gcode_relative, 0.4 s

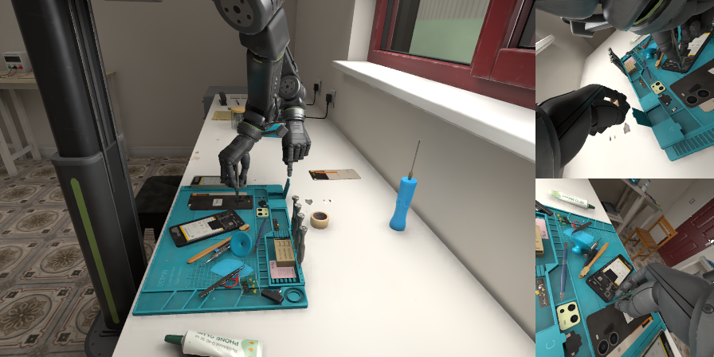R 297 -148 831, 4 -2 -100, -81 -58 -2, 3, tips 12 31 104, 20 47 106, 5 48 105, -8 34 52, -18 34 47. L 434 -70 845, -6 0 -100, -13 99 1, 0, tips 28 -65 79, 24 -89 104, 5 -33 54, -8 -32 49, -18 -31 46. Base. Camera 324 -808 1180, 6 89 -45, 100 -6 2

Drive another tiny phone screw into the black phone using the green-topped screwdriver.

T1 G91 G1 X0.0 Y0.0 Z0.0 A0.0 B0.0 C0.0 S0.0
